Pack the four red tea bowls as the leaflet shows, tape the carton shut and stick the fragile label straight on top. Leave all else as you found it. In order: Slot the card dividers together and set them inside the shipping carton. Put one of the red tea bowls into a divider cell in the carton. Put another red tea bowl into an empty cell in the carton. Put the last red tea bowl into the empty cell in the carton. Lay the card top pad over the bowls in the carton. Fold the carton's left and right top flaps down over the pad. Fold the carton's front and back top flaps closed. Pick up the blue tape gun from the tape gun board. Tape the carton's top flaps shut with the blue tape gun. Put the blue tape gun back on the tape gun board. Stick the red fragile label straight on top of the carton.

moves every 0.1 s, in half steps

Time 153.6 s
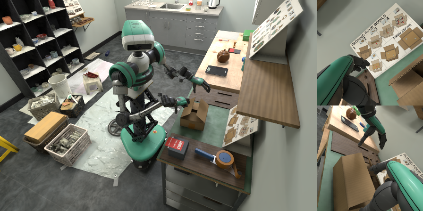C542 R539725489527595515578469554096t515488623i524606624m506606625r490540566l479539560e421722471 L582721530537592484417540539096t516512623i521394624m504394625r487393622l472395602e513730627

R468424563495516468500 L476416495461462477500e514500400
R468424561495518470500 L478416497457464478500t500496501i500504501m500504500r500505500l500503502e514496400
R470424561495518470500 L480414497453464480500e516492402
R470424561497518470500e558506514 L480412499449466480500t500493502i500505501r500501500l500501501e518488403
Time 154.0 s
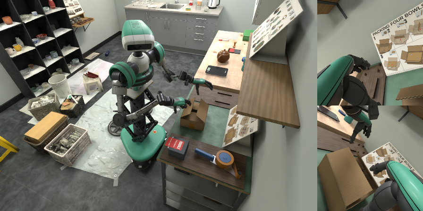C542 R539724486535593509588464532096t515488623i524606624m506606625r490540566l479539560e415725474 L589722531547587484412547499096t516509624i521398625m504397625r487397622l472398604e508734618

R472424559497518470500e560506514 L480408499443470482500i500505500m500506500r500504500l501504502e529480413
R472422557497520470500 L480408499439470482500t500493502i500503501m500502501r500507500l501505503e541470423
R474420557497520470500 L482404499437472482500t499499500i500501500m500502501r500500499l500501501e549464430
R476420555497522470500 L482404499433476484500t499495499i500506500m500506500r500502500l500503502e550462432
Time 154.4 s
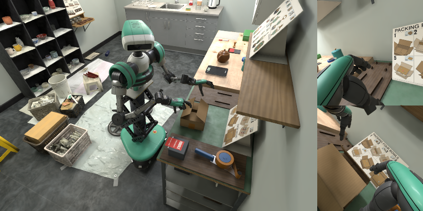C542 R539724483541591501591460506096t515488623i524606624m506606625r490540566l479539560e412729479 L595723533554581476419542460086t515503625i521403626m504401626r487400622l472402606e508734613

R476422551497522470500e577512523 L480404495430478485500t500492499i500510500m500511500r500504500e554460436
R476420549497520472500e579508519 L478402493429478483500t500501500i500499500m500499500r500507500l500504502e554458434
R476420551495510474500e580500509 L476400491427478483500t500495500i500502500m500501500r500509500l500506502e550458432
L476396489427480483500t500496500i500503500m500505500r500502500l500508502e549456430
